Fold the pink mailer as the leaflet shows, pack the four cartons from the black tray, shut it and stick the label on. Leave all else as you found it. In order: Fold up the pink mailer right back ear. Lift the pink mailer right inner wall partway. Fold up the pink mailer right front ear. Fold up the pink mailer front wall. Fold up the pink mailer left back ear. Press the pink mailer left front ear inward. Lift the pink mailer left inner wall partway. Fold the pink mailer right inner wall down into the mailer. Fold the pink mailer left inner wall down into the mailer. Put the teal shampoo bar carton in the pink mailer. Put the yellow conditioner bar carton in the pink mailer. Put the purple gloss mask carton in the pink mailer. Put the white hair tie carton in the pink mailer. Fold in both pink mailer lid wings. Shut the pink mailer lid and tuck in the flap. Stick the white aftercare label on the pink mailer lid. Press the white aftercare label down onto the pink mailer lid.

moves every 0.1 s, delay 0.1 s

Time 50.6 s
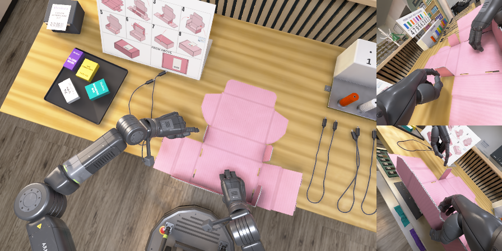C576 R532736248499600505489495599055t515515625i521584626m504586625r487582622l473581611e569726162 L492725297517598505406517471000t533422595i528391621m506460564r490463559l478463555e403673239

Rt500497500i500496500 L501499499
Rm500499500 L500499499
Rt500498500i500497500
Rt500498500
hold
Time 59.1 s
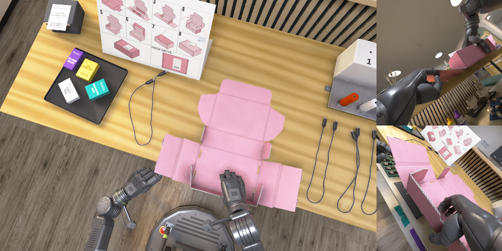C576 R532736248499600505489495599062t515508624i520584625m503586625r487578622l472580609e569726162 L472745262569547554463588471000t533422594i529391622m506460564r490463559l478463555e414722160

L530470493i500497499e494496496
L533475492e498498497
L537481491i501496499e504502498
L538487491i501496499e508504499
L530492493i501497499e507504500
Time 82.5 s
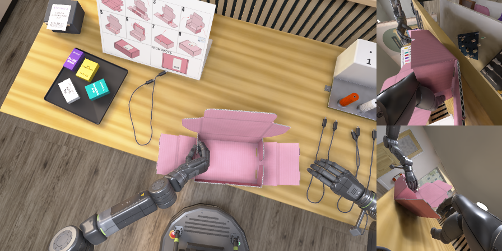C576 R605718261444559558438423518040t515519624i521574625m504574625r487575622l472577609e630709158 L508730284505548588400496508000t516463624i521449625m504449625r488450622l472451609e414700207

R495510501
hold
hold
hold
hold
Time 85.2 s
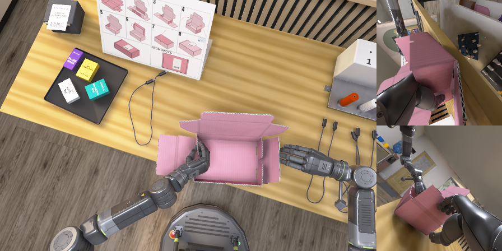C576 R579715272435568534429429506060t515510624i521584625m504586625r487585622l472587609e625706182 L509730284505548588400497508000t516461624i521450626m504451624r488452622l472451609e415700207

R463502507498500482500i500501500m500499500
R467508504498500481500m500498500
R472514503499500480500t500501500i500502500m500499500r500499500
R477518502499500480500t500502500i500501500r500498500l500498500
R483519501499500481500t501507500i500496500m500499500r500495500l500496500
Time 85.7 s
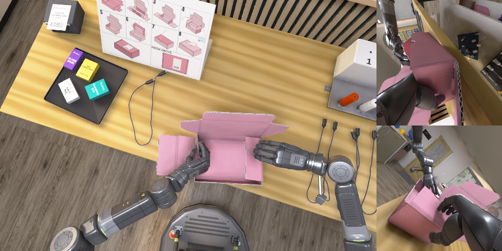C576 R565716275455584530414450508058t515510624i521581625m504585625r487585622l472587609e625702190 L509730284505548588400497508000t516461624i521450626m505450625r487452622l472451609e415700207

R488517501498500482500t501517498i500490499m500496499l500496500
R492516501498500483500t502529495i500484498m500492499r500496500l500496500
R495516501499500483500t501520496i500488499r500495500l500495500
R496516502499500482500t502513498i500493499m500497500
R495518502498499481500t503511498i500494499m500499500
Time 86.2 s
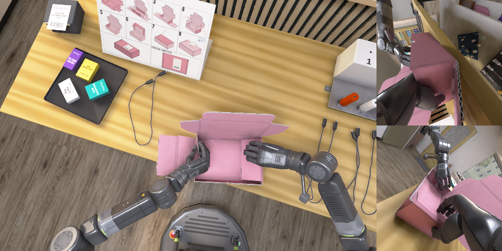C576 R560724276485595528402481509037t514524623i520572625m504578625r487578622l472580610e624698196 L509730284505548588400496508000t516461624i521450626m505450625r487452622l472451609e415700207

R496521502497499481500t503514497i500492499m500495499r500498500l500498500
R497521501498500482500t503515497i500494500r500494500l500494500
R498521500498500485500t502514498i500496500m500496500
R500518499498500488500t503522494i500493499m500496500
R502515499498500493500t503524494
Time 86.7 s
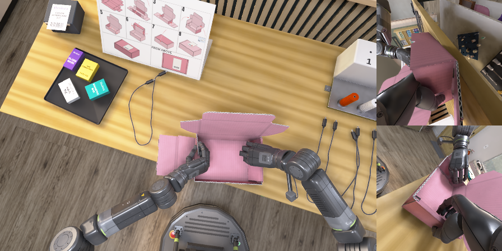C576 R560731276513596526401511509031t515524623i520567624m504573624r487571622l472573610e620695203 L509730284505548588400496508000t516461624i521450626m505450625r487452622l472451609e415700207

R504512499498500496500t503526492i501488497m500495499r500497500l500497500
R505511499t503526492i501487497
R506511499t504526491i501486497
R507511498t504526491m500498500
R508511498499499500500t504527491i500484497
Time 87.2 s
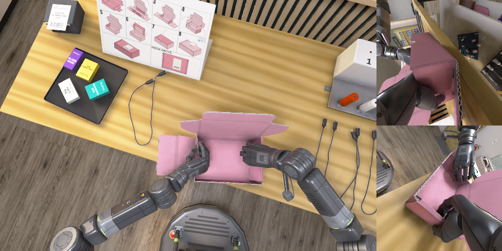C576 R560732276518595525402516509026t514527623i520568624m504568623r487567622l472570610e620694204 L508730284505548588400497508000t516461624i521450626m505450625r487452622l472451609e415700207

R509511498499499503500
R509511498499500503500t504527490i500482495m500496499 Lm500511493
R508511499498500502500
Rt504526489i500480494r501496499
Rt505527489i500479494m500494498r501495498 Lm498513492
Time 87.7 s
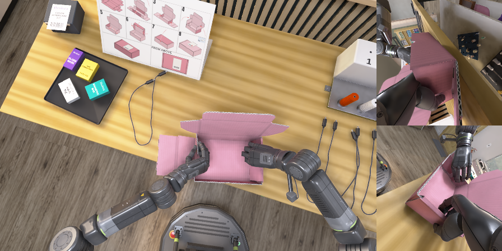C576 R562731276513595527401511509024t514531622i520570625m504570625r487568622l472570610e622695202 L508730284505548588400497508000t516461624i521450626m507450625r487452622l472451609e415700207

Rt505528488
R505509499
R504504499499498501500t505529487i500477493m500493498r500495499 Lm500511493
R502500500499497504500t505530486 Lm501510494
R503500500499497508500t506534484i500473492m501489497l501498500
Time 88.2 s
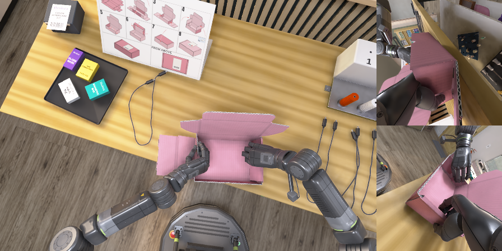C576 R562731276512596526401510508023t514532622i520570625m504570624r488567621l472570610e622695202 L508730284505548588400497508000t516461624i521450626m504450624r487452622l472451609e415700207

R504500500499499508500r500495499l501496500 Lm499512493
R504501499500500506500 Lm497514491
R504501499t504533484i499472490r501494498l500497500
Lm500511493
Lm500510494
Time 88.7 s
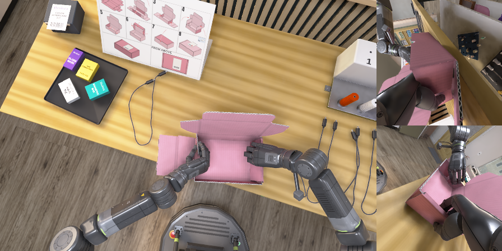C576 R562731276502596527400500506021t515534622i521570626m505569625r487567622l473566610e623696199 L509730284505548588400497508000t516461624i521450626m505451624r487452622l472451609e415700207

Lm502508496
Lm503506497r502508496
Rt504530486i498473491r500494498
Rt502515495i499487497m500495499r500497499 Lm501510494
Rt500499500i501500500m500501500r501500500
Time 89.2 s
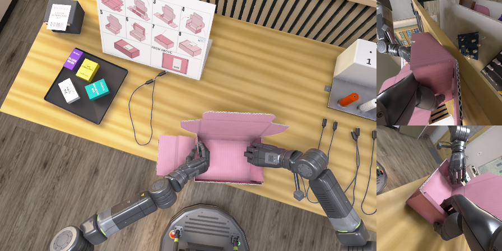C576 R562731276502596527400500506020t515534622i522570626m505569625r488566622l473565610e623696199 L508730284505548588400497508000t516461624i521449626m505450625r488452622l472451609e415700207

Ri501501500r500501500l500501500 Lm499512493r501507496
Rt500499500i501501500m500501500r500501500l500502500 Lm497514491
Rt500499500i500500499m500501500r500502500l500503500
Rt500497500i500501500m500502500r500503500l500504500
Rt500489501i500503499m500506499r500507499l500511500 Lm500511493
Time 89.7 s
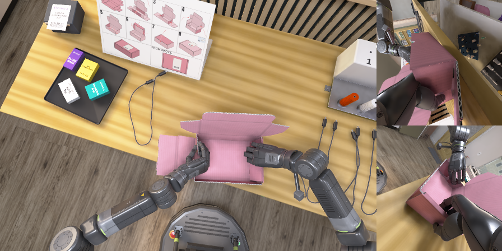C576 R562731276502596527400500506027t515532622i521574626m504573625r488569622l473567610e623696199 L509730284505548588400497508000t516461624i521450626m505450624r488452621l472451609e415700207

Ri500502499m500506499 Lm500510494
Rt500492502i500500499m500506500r500503500 Lm501508495
Rt500496501i500498499m500501500l500501499 Lm503505497
R499502500497500498500i500497500m500497501 Lm502507496
R495505500494500494500i500496499m500495500 Lm501509495
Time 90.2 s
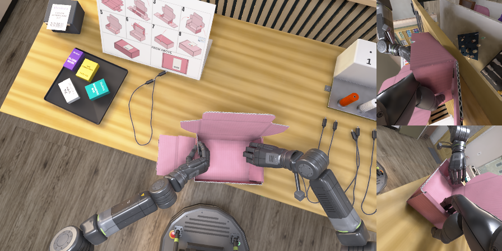C576 R563731276502596526400500506043t514521624i521578625m504580625r488576621l472577610e623696199 L509730284505548588400497508000t516461624i521450626m503450624r488452621l472451609e415700207

R492507499491500491500i500496500
R491508499491501489500i500496500
R494506499493501492500 Lm502507496
hold
hold
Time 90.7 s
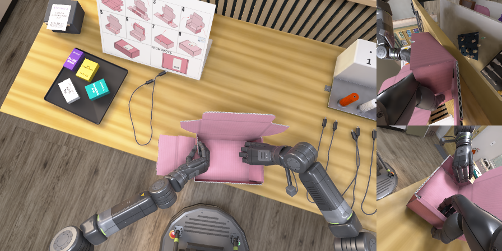C576 R560734275514598515401513506039t515520624i521573625m504575625r488575622l472576609e618694206 L508730284505548588400497508000t516461624i521449626m502450624r488451622l472451609e415700207

Ri501501501r500499500l500498500
Rt500504500i501502501m500496500r500495500l500494500 Lm502508496
Rl500494500
Rt500504500m500496500r500495500l500494500 Lm502509495
Rt500504500m500501500r500495500l500495500 Lm501510494
Rt500499500i500501500m499500500r500497500l500499500
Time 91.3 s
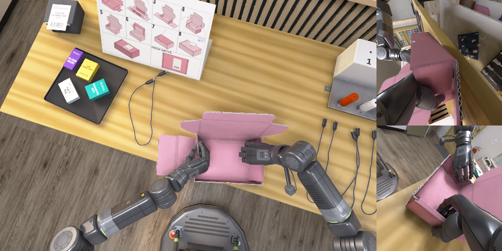C576 R560734275514598514401513506035t515523624i520572625m504572625r488570622l472570609e618694206 L508730284505548588400497508000t516461624i521449626m505450624r488451622l472451609e415700207

Rt502516496i500492499m500495499r500497499 Lm499512493
Rt503531489i500483496m500490497r500495499
R501503500t505540482i500478493m500488496r500494498
Rt505537483i500482494
R497501499t505535484i500483495m500493499r500496499l500497500
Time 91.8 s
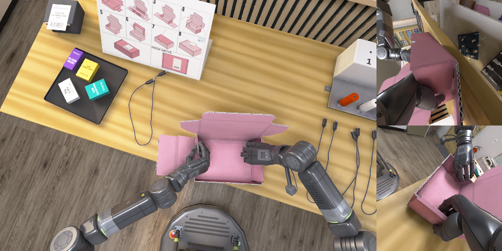C576 R561734275515598513401514506019t515531622i521565624m504565623r488564621l472569609e618694206 L509730284505548588400497508000t516461624i521449626m505450624r488452621l472451609e415700207

R497500499500499501500i500483495m501493499
R499500499500499503500m501493498
R501500499500500505500r500497499
R503500499500500507500i499483493m500493497
R503500499500500506500
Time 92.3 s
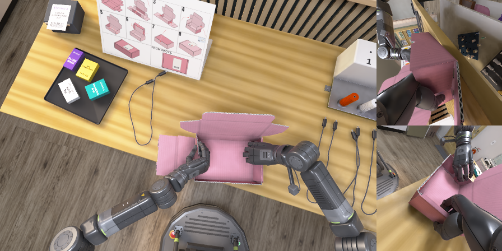C576 R562734275512598514401511506013t515536622i522564624m505564624r488563620l472566609e619694205 L509730284505548588400497508000t516461624i521449626m505450624r488452621l472451609e415700207

Rt505531485i498478492m500488496r500496499l500496500
hold
R499499500t505529486r501494498
hold
R500499500500500502500
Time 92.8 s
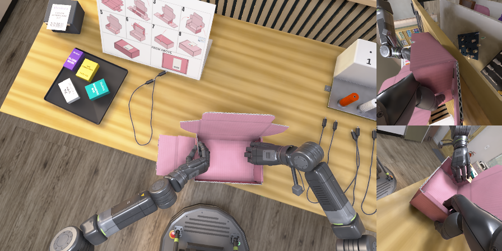C576 R563734275507599514400506505011t514538621i519563625m504564625r488563621l472562609e620695204 L509730284505548588400497508000t516461624i521449626m505450624r488452621l472451609e415700207

R501500500501500507500
R502500500501500512500
R503500500501500515500
R503500500500500515500
R503500500500501514500i501478490r500493498l501498500
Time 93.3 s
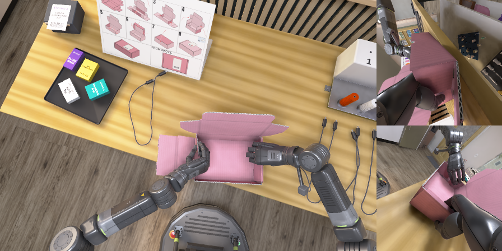C576 R563735275491599515401491505010t514539621i519563625m504564625r488563621l472563609e621697201 L509730284505548588400497508000t516461624i521449626m505450624r488452621l472451609e415700207

R503500500501501512500
Rt506527487i501478491
hold
R500499500500501501500t507526488r501491497l500495499
hold
Rt506524489i502479491
R499499501501501496500t503512496i501490497m500494498r500496499l500498500
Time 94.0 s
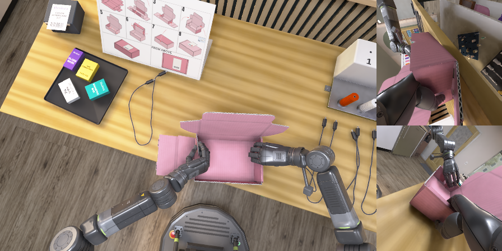C576 R564735275480597515402479504008t513540621i518563625m504564625r487564622l472565610e621699198 L509730284505548588400497508000t516461624i521449626m505450624r488452621l472451609e415700207

R496499501503502489500t499500500i499500500m500501500r500501500l500501500
R494500502504502483500t499499500i498501500m500501500r500501500l500502500
R494501502505501481500i499501499m500501499r500502500l500502500
R495501503504500485500
hold
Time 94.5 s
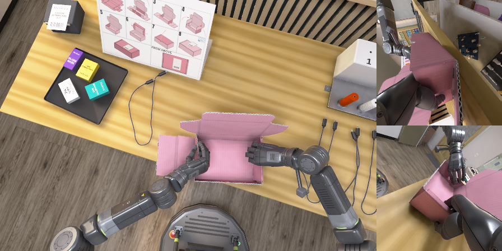C576 R563734275499598519400498505015t513536622i518566625m504566626r487566622l472566610e621697200 L509730284505548588400497508000t516461624i521449626m505450624r488452621l472451609e415700207

R499501501
Rt501495502i503501501r500497499l500499499
Rt502507499i502495499m500496499r500496499l500498499
Rt504522492i501487497m500493498
Rt506535482i500480493m500489496
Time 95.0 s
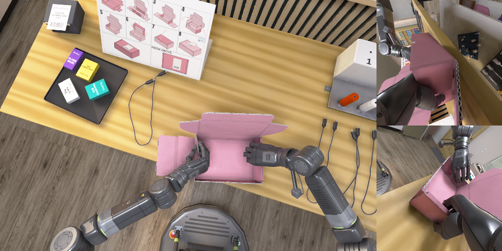C576 R562734276505598521400504505016t514535623i520565625m504565625r487564621l472565609e621696201 L508730284505548588400497507000t516461624i521449626m505450624r488452621l472451609e415700207

Rt505533482
R497500500500500500500t505531483i500485494m501491497r500497500l500497500
R497499500i500484494
Rm501491497r500496500l500496500
R498499499t504531483i499483493m500491496r501495498
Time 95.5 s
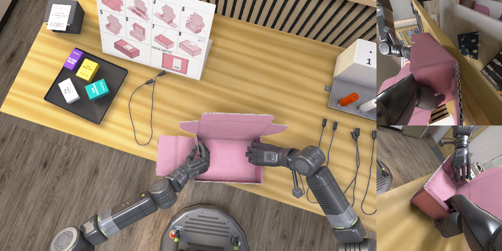C576 R564735276506598521400505506004t515541621i521559624m505560624r487561621l472563609e621696201 L509730284505548588400496507000t516461624i521449626m505450624r488452621l472451609e415700207

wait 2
R498499500500500499500
R497500501501499493500t503525487i500487495m500493497r500497499 Lt505463479i497524487m500510494r501506497
R496499501504498487500t502516493i500492497m500496498r500498499e498492509
R496497501510498488500t500506498i500497499m500499500r500499500e504494502 Lm499512493
R497495501517497493500t499500500i499500500m500501500r500501500l500501500 Li497523488m497514491
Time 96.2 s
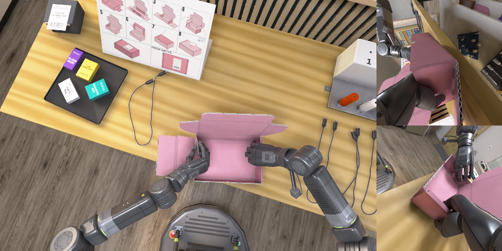C576 R563734276513596523401513505004t516540622i521560624m504560624r488560621l472560609e621695203 L508730284505547588400497508000t517461624i522450626m508451624r488452621l472451609e415700207

R499494502520496497500i500501500r500502500
R500494502521496499500r500502500 Lm500509495
R500495503521496499500t500502499 Lt505462479i497524487
R500496503521496499500t500502499
R500497504521496499500 Li497525487m499511494
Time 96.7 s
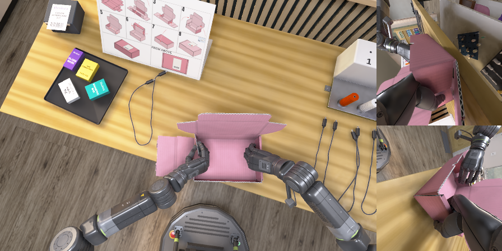C576 R563732278518584552402518504008t516538623i521562624m504561624r488561621l472561609e626696196 L508730284505548588400497507000t516461624i521449626m506451624r488453621l472451609e415700207

R500498504521496499500
R501499505522496499500t499503498i499498500 Lm499512492
R501500505520496499500t499495501i500504501m500500501r500499501l500498500 Li497524487m497514490
R500502504513497499500t499494502m500497501r500497501l500496500 Lm498512492
R499503503t499494502r500496501 Lm500507496
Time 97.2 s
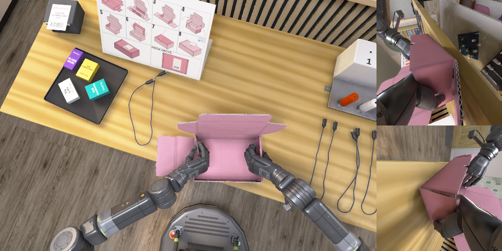C576 R563730281515560578402519505010t516537622i520563625m504561624r488561621l472561609e630700186 L508730284505548588400497507000t516461624i521449626m504451624r488453621l472451609e415700207

R500505502t500499501i500499500m500501500r500499500l500502500 Li497524487m500509495
R501505501t500505498i500496499m500500499
R501505501t501507498 Lm501506497
Rt500506498i500495499m500498499l500500501
Rr500499500l500499500
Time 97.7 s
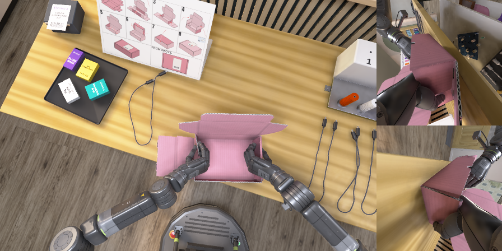C576 R563731281515556581402519504013t515535623i521564625m504561625r488559622l472561609e630701185 L508730284505548588400496507000t516461624i521449626m503450624r488452621l472451609e415700207

hold
Rt501504499
Ri500498500
R500502502498499502500t500501500i500499500
R500501504496499504500t500499500i500501500m500501500r500501500
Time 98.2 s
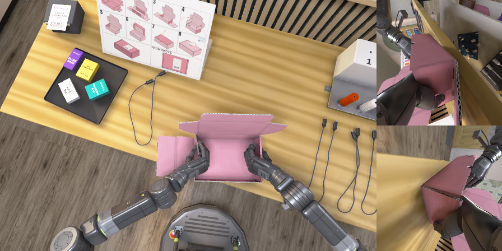C576 R563731281515557581402519505011t515536623i521563625m504560624r488558622l473560609e629701185 L508730284505548588400496507000t516461624i521449626m503450624r488452621l472451609e415700207

R500502504494499504500t500499500i500502500m500502500r500502500l500502500 Lt504463479m501507496
R499503503495500503500t500499500
R499502502496500502500
hold
hold
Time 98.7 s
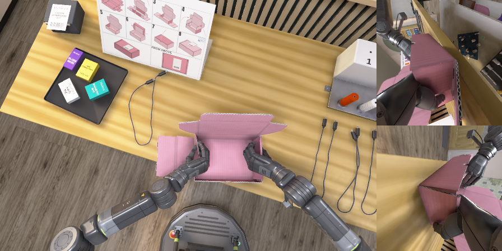C576 R562732282512563577401515503016t515533623i521566625m504562624r488560622l473562609e629699188 L508730284505548588400496507000t516461624i521449626m503450624r488452621l472451609e415700207

Rt500498501i500501500m500500501r500498500l500499500
Rm500497501r500495500l500496500
Rr500495500
Rt501505499i500498500m500499500r500501500l500501500
Rt502517495i500492498m500497498
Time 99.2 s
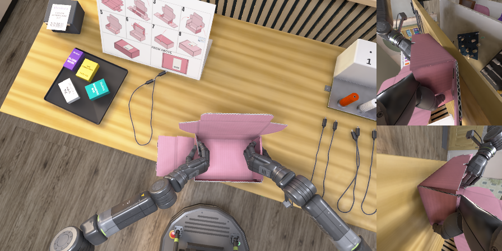C576 R562732282511564576401514502018t515531624i521567625m504561626r488556622l473559609e630699188 L508730284505548588400496507000t516461624i521449626m503450624r488452621l472451609e415700207

Rt503528488i500485495m500494496
R500500500t504529487i500485495m501492496
R499500500t504527487
R499501499t504529485i499490496m500494498
R500502499t504532482i499488495m500493497
R500504499
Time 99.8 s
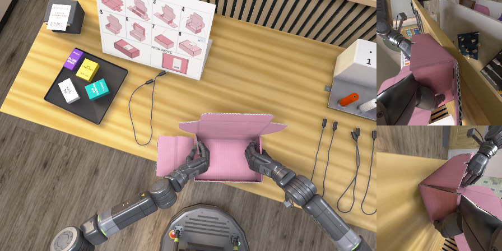C576 R563732282513564576401515504004t515539622i521559623m504557623r488559622l473562609e629699188 L508730284505548588400497507000t516461624i521449626m503450624r488452621l472451609e415700207

R499506499500499498500t505534481i499485494m501491496r500498500l500497500
R499507499500499496500
R499508499500498496500r500498500
Lt503463479i497526486m502507496r501505498
Ri500484494
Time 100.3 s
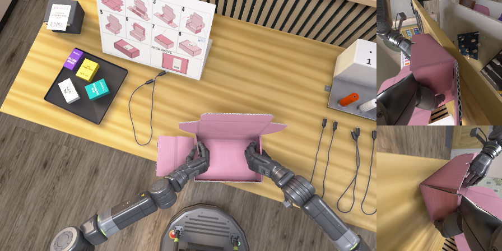C576 R563732282515563576402519504003t515539622i520559623m505557623r488557622l473559609e629699189 L508730284505548588400496507000t516461624i521449626m503450624r488452621l472451609e415700207

hold
Li497526486m501509495r501506497
Rt504529486i501488496m500493498 Lt502469484i498522489m501508495r501505498
R499509500t503523490i501491497m500495499 Lt500475489i498519492m500506497
R499510500t502519492i501493498m500496499 L499507501500500500500t500479491i498516493m500505497r501504498
R500511500t502517493i500495498m500497499 L499507501497500500500t499482493i499515494
R500512500t502516494i500497499m500498499 L499506502496500500500t499481493i498511495m500501499r501502499
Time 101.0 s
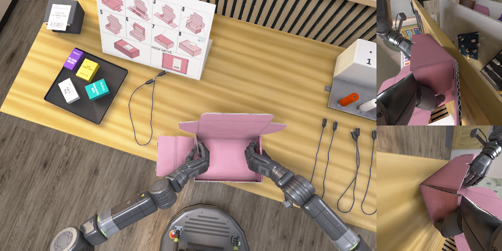C576 R563732282515563576402519503004t515538623i521558624m505556624r488557622l473559609e629699189 L508730283504548587400496507000t516463624i522450625m504451624r488453621l472451609e415700207

R500514500t502515495 Lt499481493i495504498m500499500r500500501
Rt502514495m500499499 Lt500481494m500498501
Rt503513496m500499500 Lt500483494i497507497
Rt503513496i500498499 Lt501486495i499512495m500502499r501504498
Rt503512496 Lt501487496
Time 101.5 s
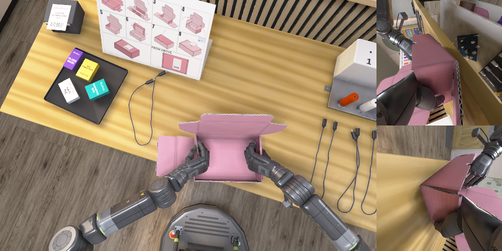C576 R563733282515564576402519503005t513537623i521558624m504557624r488557622l473559609e629699189 L508730283505551586400497507000t514462624i521448626m504449625r487451623l472451609e414699208

Ri500498500m500499500
Lt502487496i498510496m500501500r500503499
hold
R500512500t502507498i500499499
R500513500t500501500i500500499m500499500
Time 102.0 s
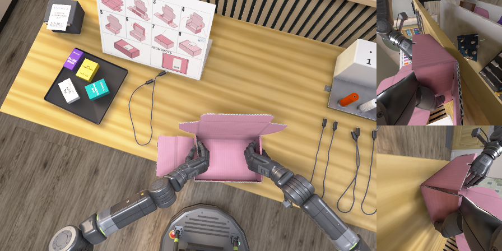C576 R563733282515564575402519503006t513537623i521559624m504557624r488557622l473559609e629699189 L508730283505551586400497507000t514463624i522449626m504450624r487452622l472451609e414699208

R500514500t500499500i500501500m500501500r500501500l500501500
R500514500t500499500i500502500m500502500r500502500l500502500
R501515501
R501515501i500501500
R502515501t501502499i500498500
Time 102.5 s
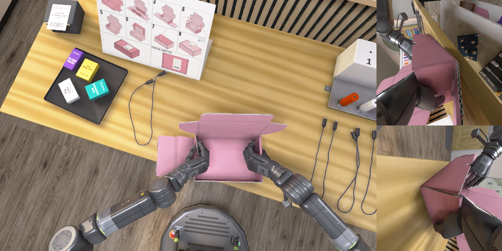C576 R562734282514566574402519502011t512533624i521560624m504558624r488559622l473561609e628699190 L508730283505551586400497507000t514463624i522449626m504450624r487452622l472451609e414699208

R502515501504500499500t501503499i500497500 Lt503486496i498510496r501503498
Rt502503499i500497500
Rt502504499
R502512501t503499501i500504502m500497501r500495500l500496500 Li498511496
R502506501i500505502 Lr501504498
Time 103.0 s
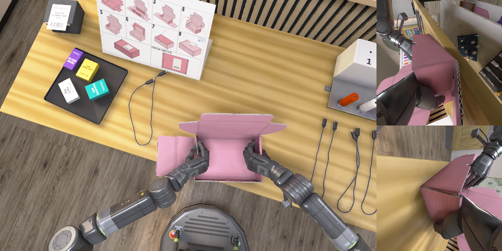C576 R562734282514566574402519502010t513533624i521558624m504558624r488559622l473561609e628699190 L508730283505551586400497507000t515463624i522449626m504450625r487452622l472451609e414699208

R502503501m500497501r500494500l500496500
R502502501i500502500m500495500r500496500l500496500
Rt500504499i500498499m500499499r500499500l500499500
Rt500509498i500495499r500501499
Rt500510498i500494499m500499499
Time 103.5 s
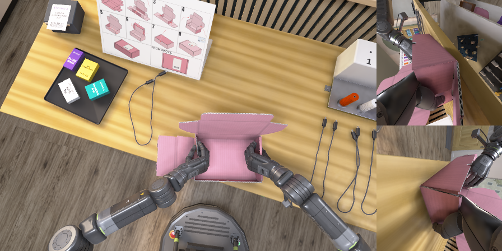C576 R562733282514565575402519502012t515532624i521562625m504555626r487552622l473555609e629699189 L508730283505551586400497507000t514463625i520450626m504450624r487452622l472451609e414699208

R501504500t500507498m500497499
R500505500 Lt503491497i500507498r501502499
R500507500m500497498 L499504502t501498500i500502500m500501500r500501500
R501508500 L499503502t500501500i500499500m500499500r500499500l500499500
R501508500 L499500502t500501500i499498500m500498500r500498500l500498500
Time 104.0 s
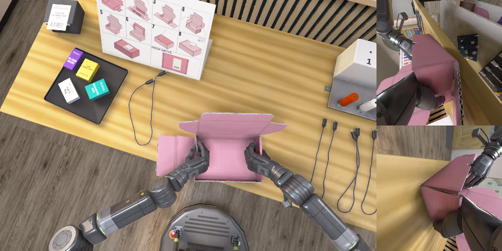C576 R562733282515564575402519503007t515535624i521558625m504555625r487554621l473556609e629699189 L508730283505551586400497507000t514464625i521450626m504450624r487452622l472451609e414699208

Rm500498499 L500492502t500501500i500498501m500497500r500497500l500497500
L500476502t500502499i500497500m500497500r500497500l500497500
L498461501t500503499i500497500m500496500r500497500l500496500
L489453499t501505500i500488501m500492501r500492500l499490500
L479454496498501499500t501503500i500492500r500492499l500490500
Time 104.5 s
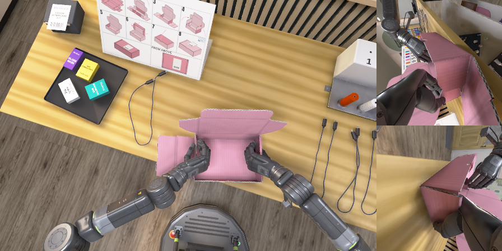C576 R562733282515565575402519503007t515535624i521558625m504555625r487554621l473556609e629699189 L507720283505551586400497507007t514468624i520445626m504445624r487448622l472446609e413695210

L467460495496501494500t501500500r500492500
L461469493493502489500t500498500m500498500r500495500l501496500
L459479493492503486500
L460485493492504486500l500499500
L467491495493503489500
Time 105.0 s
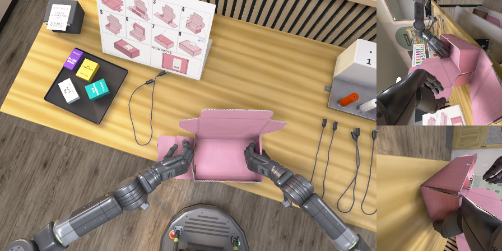C576 R562733282515565575402519503007t515535624i521558625m504555625r487554621l473556609e629699189 L491705280515557581401511510015t515468624i520438626m504439625r487438622l473436609e397676205

L477494497495501492500i501500500
L484498498495500494500
L486500498496501495500
L486500499496501495500
L486500499497501495500
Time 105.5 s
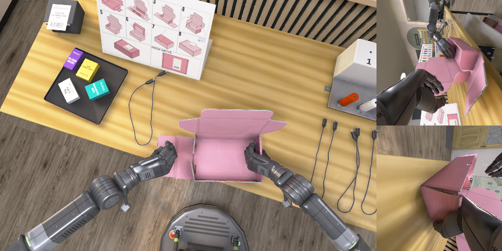C576 R562733282515565575402519503007t515535624i521558625m504555625r487554621l473556609e629699189 L481703278524561575404524511014t515468624i521438626m504439625r487438622l472436609e389662197

L485500498497501494500
L482503496495502492500
L477505496494502490500
L474507496493502489500
L475510497493502487500
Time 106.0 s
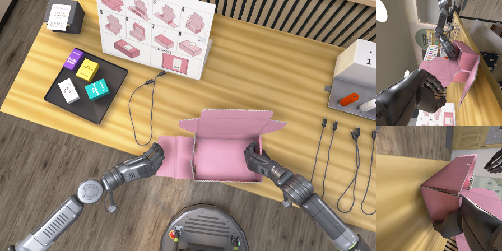C576 R562733282515565575402519503007t515535624i521558625m504555625r487554621l473556609e629699189 L473704276532563570407535511014t515468624i521438626m504439625r487438622l472436609e387663189

L477514497492503486500
L480520497492503485500
L483525497491503484500
L488529498490503483500e515548493
L494531500489503483500e519549497
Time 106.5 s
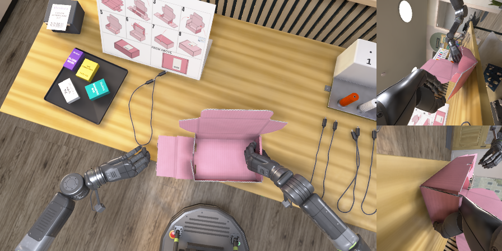C576 R562733282515565575402519503007t515535624i521558625m504555625r487554621l473556609e629699189 L461713274552561559420560508014t515468624i521438626m504439625r487438622l472436609e388673183

L502533500490503485500e524549500
L508533501491503487500e528548502
L509525501494502491500e523536502
L506512501
L503503501499500499500
